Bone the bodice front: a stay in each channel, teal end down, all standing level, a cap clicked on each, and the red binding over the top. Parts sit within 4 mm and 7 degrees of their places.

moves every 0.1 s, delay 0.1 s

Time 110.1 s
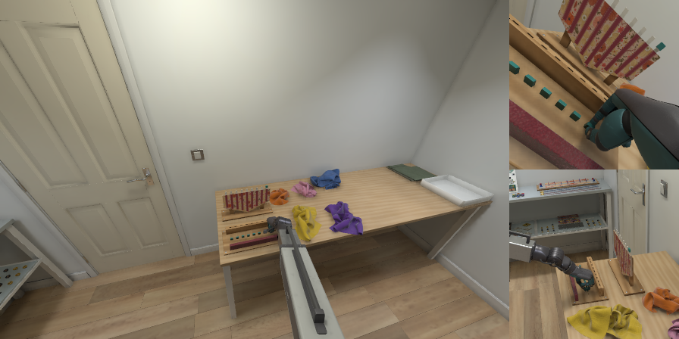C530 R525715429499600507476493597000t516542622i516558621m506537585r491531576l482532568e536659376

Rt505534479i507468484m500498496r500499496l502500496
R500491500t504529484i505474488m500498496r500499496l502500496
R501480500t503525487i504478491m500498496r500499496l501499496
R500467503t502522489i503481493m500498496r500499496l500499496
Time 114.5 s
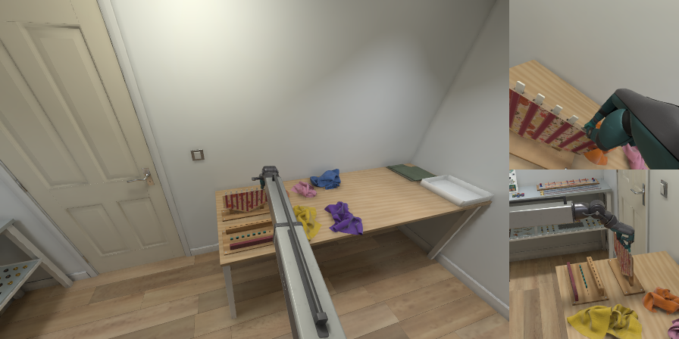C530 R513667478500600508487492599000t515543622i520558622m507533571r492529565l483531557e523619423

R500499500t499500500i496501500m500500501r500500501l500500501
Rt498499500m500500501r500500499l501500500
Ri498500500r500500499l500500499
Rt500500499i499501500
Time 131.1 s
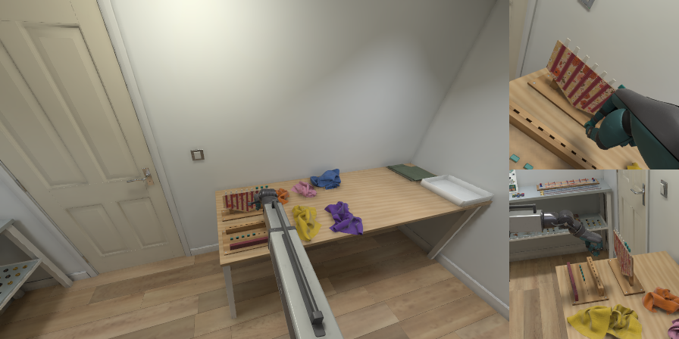C530 R504674444499600507475493597000t515544622i516560622m506536575r492528564l483531557e519625390

R492463532i502486496m500499497
R492465534
R492469537m500498498
R491479540m500498498
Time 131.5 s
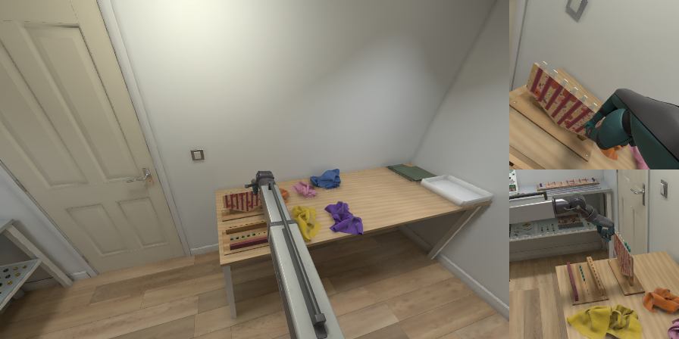C530 R500659459499600507475493597000t515543622i516560622m506535573r492528564l483531557e516612405

R491490542m500499498
R493503533i502487496m500499497r499501499
R496512518
R499511507
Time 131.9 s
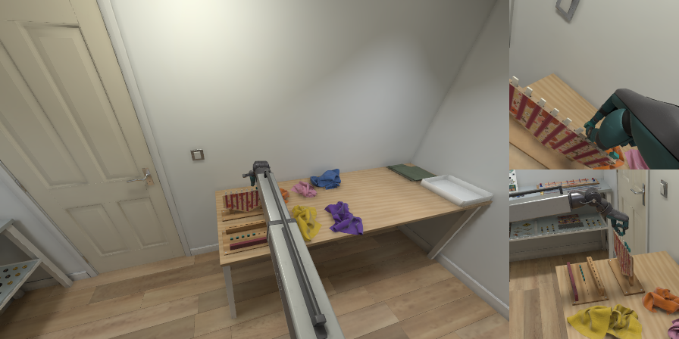C530 R497659473499600507475493597000t515543622i516560622m506533571r492529564l483531557e513612419

hold
R501501500
hold
hold
hold
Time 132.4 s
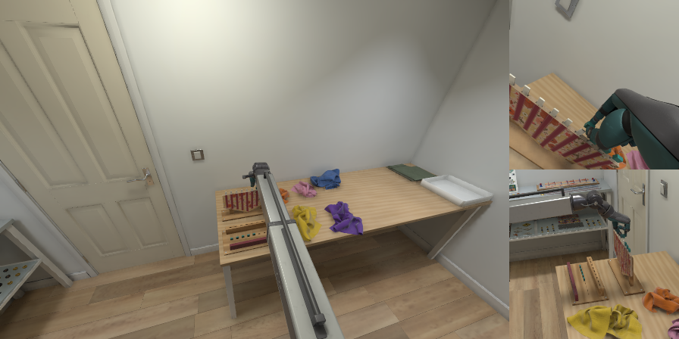C530 R497660473499600507475493597000t515543622i516560622m506533571r492529564l483531557e512613419

hold
R500505500500501500500
R500509500
R500510500500501500500
R500509501
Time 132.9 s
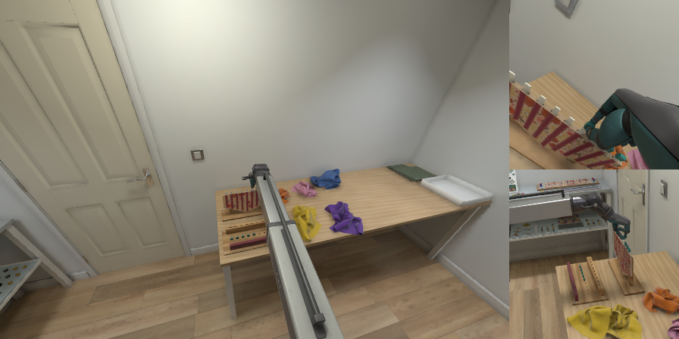C530 R497663473499600507477493597000t515543622i516560622m506533571r492529564l483531557e512616419

hold
R501501500t501513495
hold
hold
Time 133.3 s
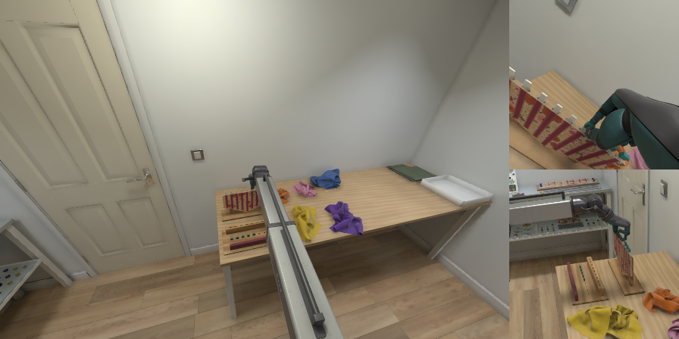C530 R497665473499600507477493597000t515543622i516560622m506533571r492529564l483531557e512617419

hold
R500504501t502517492i503483495m500499500l501500501
R500508500t504528484i505472488l501500502
R500510500t506534479i507466483
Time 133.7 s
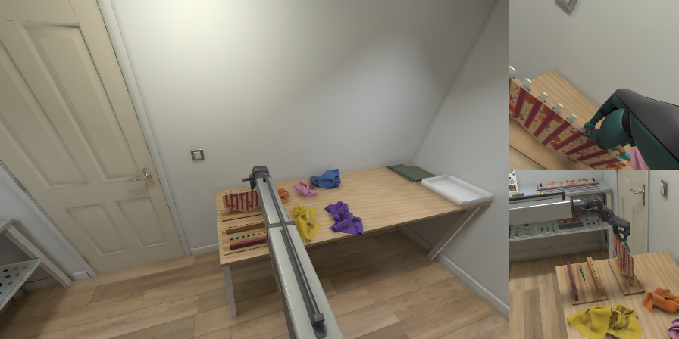C530 R497666473499600507477493597000t515543622i517559622m506533571r492529564l483531557e512618419

R501510500t506536479i507464481l501500501
R501509501t506536479m501499499
Rl501500500
Ri507464482
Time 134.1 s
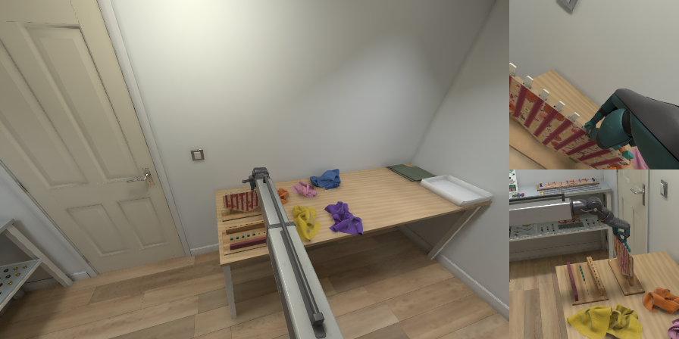C530 R497667474499600508477492597000t515544622i516559622m507533571r492529564l483531557e512619419

hold
R500507501t504528485i505472488
R500503501t501510496i501490497m500500499r500500499l500500501
R500499501500500500500t500499500i499500500m500499500r500500501l500500501
R500499501m500499500r500500501l501500500
Rt500499500i501500500m500499500r500500499l501500500
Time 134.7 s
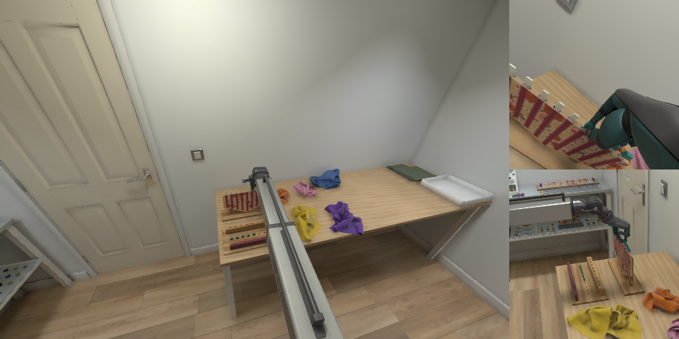C530 R497666474499600508477492597000t515542622i516561622m507533572r492529565l483531557e512619419

R501500500i501500500r500500499
Rt500498499i500502500
Rt500492499i498507501m500501503r500500503l500500503
R500498500t500486500i498510501m500501508r499501507l500500505
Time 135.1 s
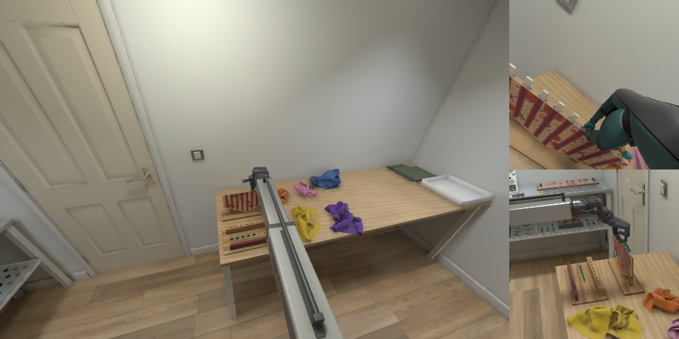C530 R497667473499600508477492597000t515539622i516564622m507533572r492529566l483531557e512619418

R501489498t500487500i499509500m500501506r499501505l500501510
R501480493499500500500t500498500i500498500m500500507l500501506
R503482477m500501506r500501503
R504491461i500494499m500501505r500501503l500500502
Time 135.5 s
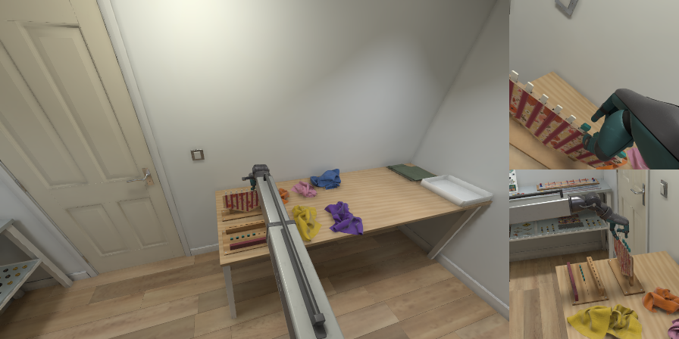C530 R497660468499600507477493597005t515530622i515568623m507534582r491530573l482531565e513613414

R505505454500499500500i500496500r500501503l500501502
R504517455m500501503r500501503l500501502
R503527459i500499500m499502503l500501502
R502534464r500500502l500500504
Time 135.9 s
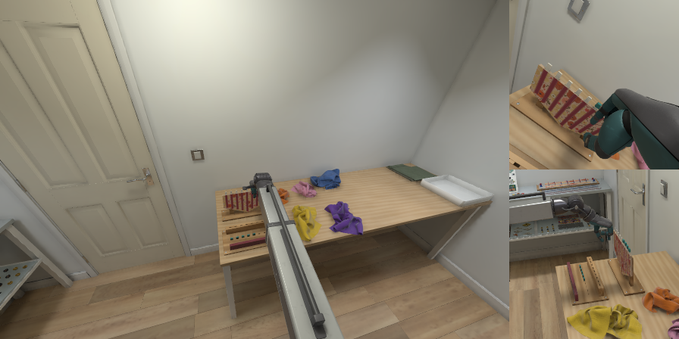C530 R499666449499600508476492597003t515532622i515564622m506535586r491531576l482532567e515619394

R502537466
R502537466l500500502
R502537467l500500501
R502538468
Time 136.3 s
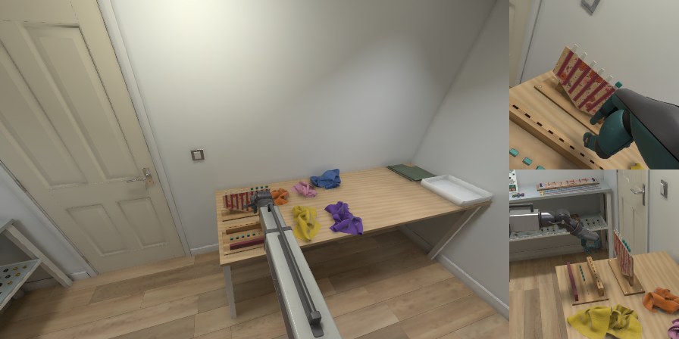C530 R500683433499600508476492597003t515532622i515564622m506536587r491531578l482532570e516633379

R502539473
R501539480
R501532489
R501523496
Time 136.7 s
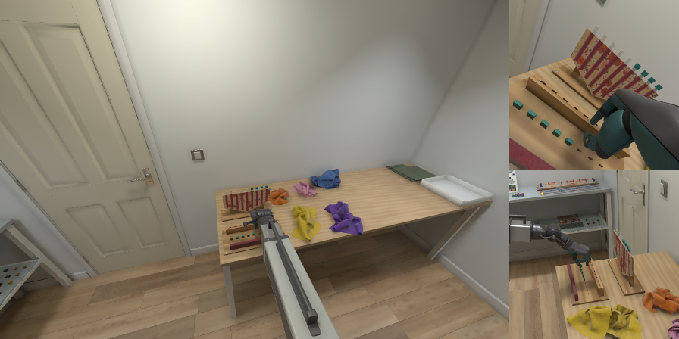C530 R500699424499600508476492597003t515532622i515564622m506536587r491531578l482532570e516646370

R501512500
hold
hold
R500500500
hold
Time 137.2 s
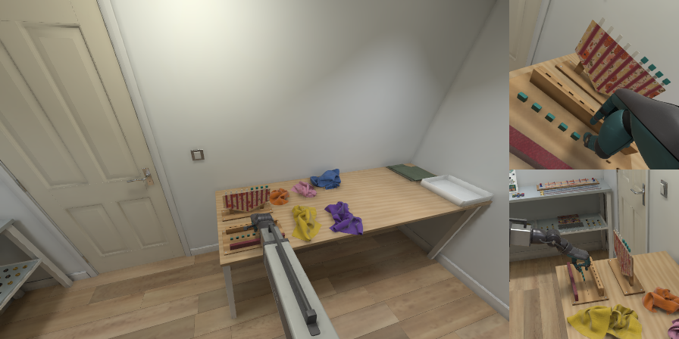C530 R500702424499600507476493597003t515532622i515564622m506536587r491531578l482532570e516648370

hold
hold
R500507501
R500515501
R501522500500499500500
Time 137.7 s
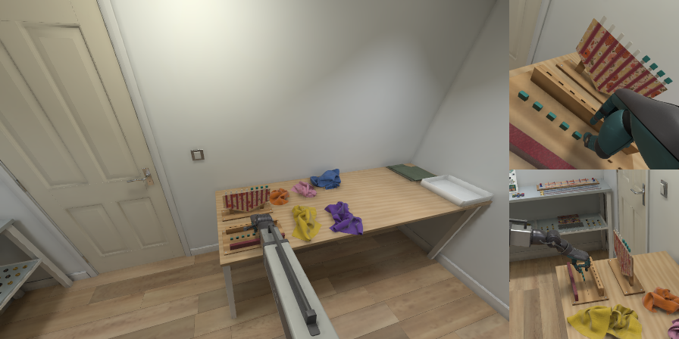C530 R500706424499600507476493597003t515532622i515564622m506536587r491531578l482532570e516651370

R501524500t500502500i500498500
R500520501t500505500i501495499
R500514501
R501507499t500504500
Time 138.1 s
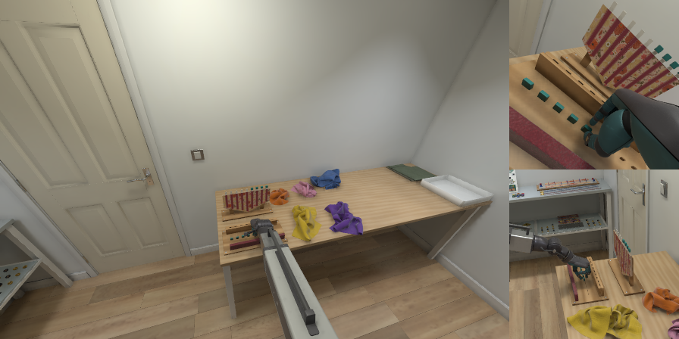C530 R500714423499600507475493597000t515536622i516560622m506536587r491531578l482532570e516658371

R501502498t500504500i499503501
Rt500504500i499504501
Rt500504500
Rt500505500i500498500
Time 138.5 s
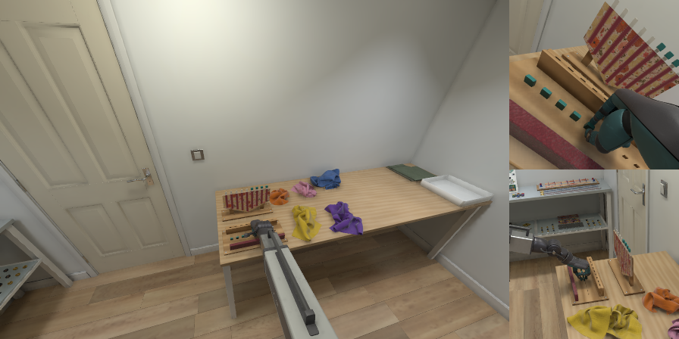C530 R500715423499600507475493597000t515539622i516563622m506537587r491531578l482532570e516658370

Ri501496499
Ri501495499
Rt500501499i500501500
Rt502516493i502489497m501498498r500500498l501500499
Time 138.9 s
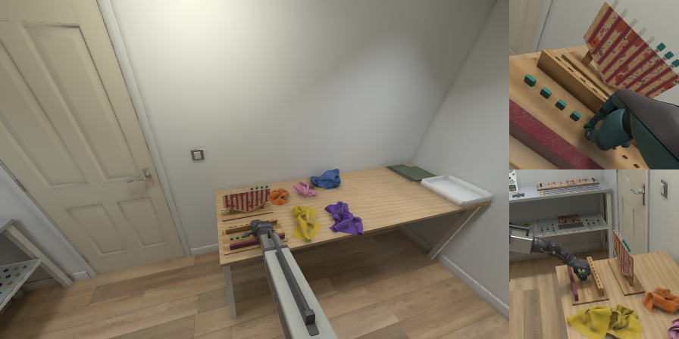C530 R500715423499600507475493597000t515540623i516560622m506537587r491531578l482532570e516658370

Rt504529484i504475490m501498496r500499496l501499497
Rt505536477i507465483r500499496l502499496
Rm500498496r500499496l502499496
Rm500498496r500499496l502500496
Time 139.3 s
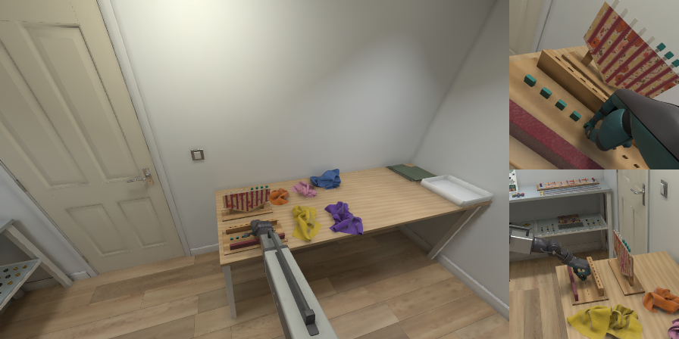C530 R500715423499600507475493597000t516542622i516558621m506537585r492530574l483531566e516658370

Rm500498496r500499496l501499496
R501498500t505532481i506470486m500498496r500499496l501499496
R501489500t504527485i505475489m500498496r500499496l500500497
R500477501t503523488i504478492m500498496r500499496l500500498
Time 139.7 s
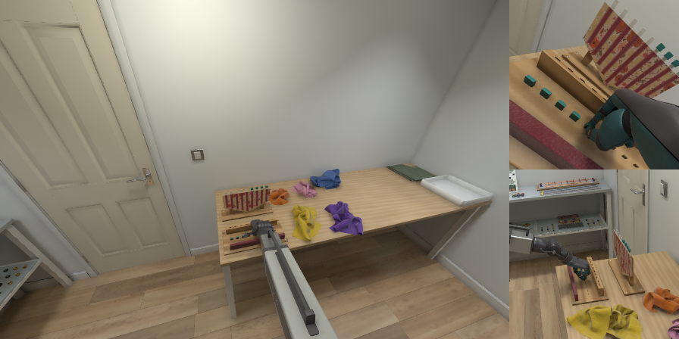C530 R500713423499600507475493597000t515543622i516558621m506536582r492529570l484530560e517657370

R500465504499500500500t502521489i503481493m501499496r500499496l500500498
R499457508t502519491i503482494m501499496r500499496l500501498
R497455515t502518491i502485495m500499496r500500496
R495457523t502518492i502486496m500499496l500501499
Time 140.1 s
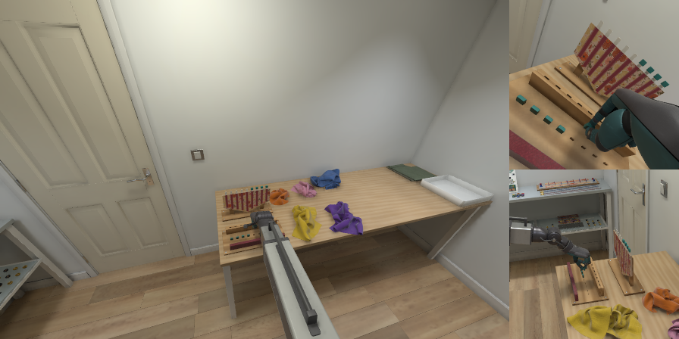C530 R500695426499600507475493597000t515541622i516557621m507536579r492528566l483531557e516642373

R494460529t502517492i502487496m500499496r500500497
R493462532t502516493i502488496m500499496r500501497
R493463533m500499496l501500500
R493463533i502489496m500499496
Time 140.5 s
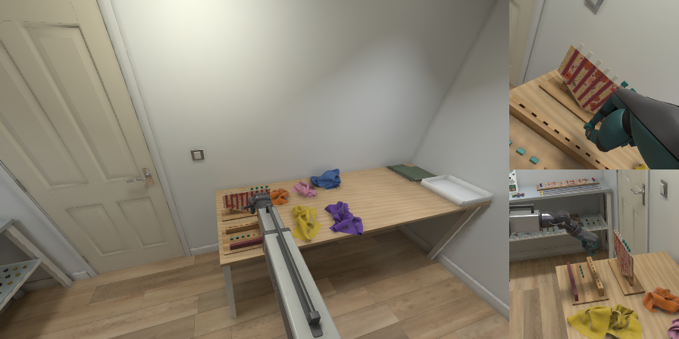C530 R497677440499600506475494597000t515541622i516558621m506534574r492529564l483531556e513627386

R493463533
R492463533m501499497
R492465535
R491470538t502515494m500499498
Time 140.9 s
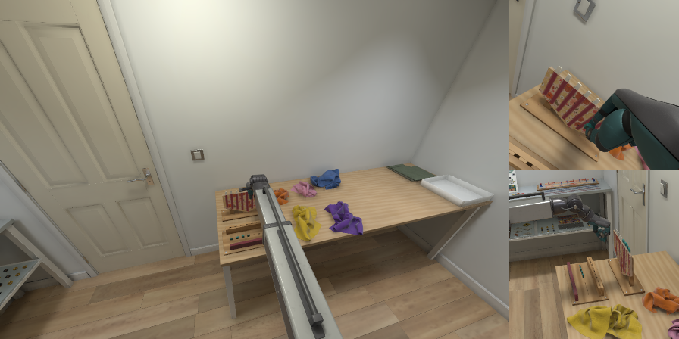C530 R493661454499600506475494597000t515541622i517558621m507533571r492529564l483531556e509614401

R490483541
R491495541
R494506529t503516493i502490497
R497512515
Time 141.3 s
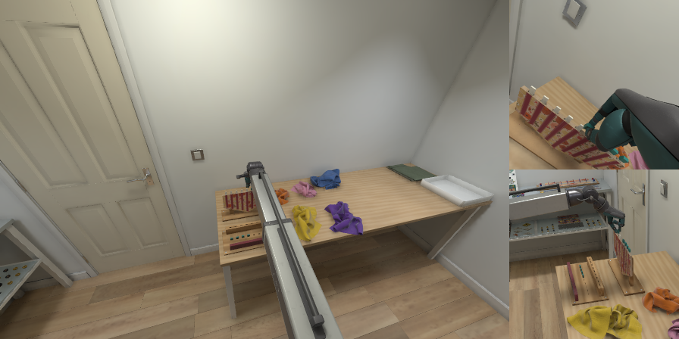C530 R489658470499600506475494597000t515541622i517558621m507533570r492529564l483531556e506610417

R499509505
hold
hold
hold
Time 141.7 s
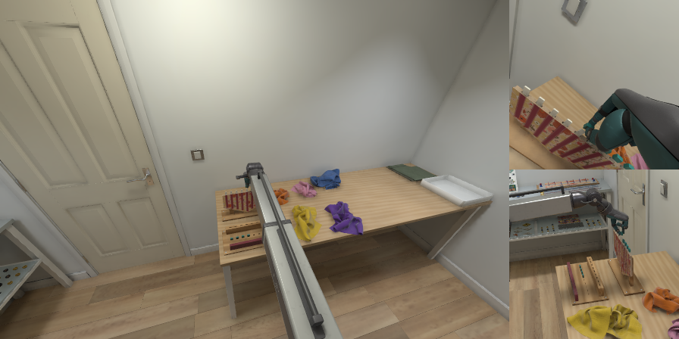C530 R489660471499600507475493597000t515541622i518558622m507533570r492529564l483531556e505613418

hold
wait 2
R500505501500505500500
R500510502500509500500
R500511501500507500500
